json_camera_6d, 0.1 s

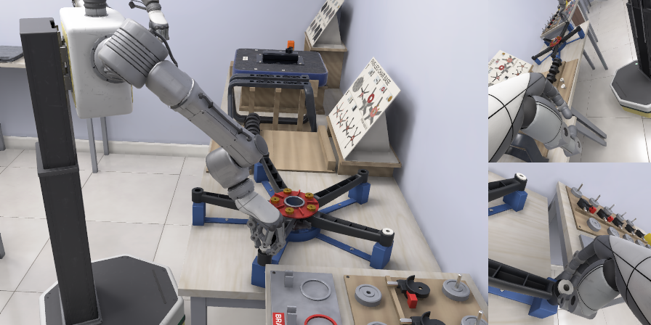R 52 204 1175, -3 89 46, 85 26 -45, 19, tips 15 31 134, 26 67 135, 7 66 135, -11 47 60. L -379 -515 2118, -4 89 46, -54 -40 74, 4, tips 17 -36 122, 19 -66 124, 7 -47 80, -11 -43 71. Base. Camera 1620, 4 -89 -46
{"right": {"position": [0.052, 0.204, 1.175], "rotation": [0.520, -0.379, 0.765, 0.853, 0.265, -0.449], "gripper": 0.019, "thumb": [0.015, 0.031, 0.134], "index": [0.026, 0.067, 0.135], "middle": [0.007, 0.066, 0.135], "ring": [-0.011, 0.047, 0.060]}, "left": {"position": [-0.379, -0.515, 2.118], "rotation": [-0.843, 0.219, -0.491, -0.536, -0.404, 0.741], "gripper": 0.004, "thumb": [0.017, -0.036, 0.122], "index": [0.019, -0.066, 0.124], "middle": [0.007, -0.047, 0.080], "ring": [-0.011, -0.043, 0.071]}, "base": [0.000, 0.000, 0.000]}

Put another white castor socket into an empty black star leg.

{"right": {"position": [0.052, 0.203, 1.175], "rotation": [0.520, -0.379, 0.765, 0.853, 0.265, -0.449], "gripper": 0.018, "thumb": [0.015, 0.031, 0.134], "index": [0.026, 0.067, 0.135], "middle": [0.007, 0.067, 0.135], "ring": [-0.011, 0.046, 0.061]}, "left": {"position": [-0.379, -0.515, 2.118], "rotation": [-0.844, 0.219, -0.491, -0.536, -0.404, 0.742], "gripper": 0.004, "thumb": [0.017, -0.036, 0.122], "index": [0.018, -0.065, 0.124], "middle": [0.007, -0.047, 0.080], "ring": [-0.011, -0.043, 0.071]}, "base": [0.000, 0.000, 0.000]}
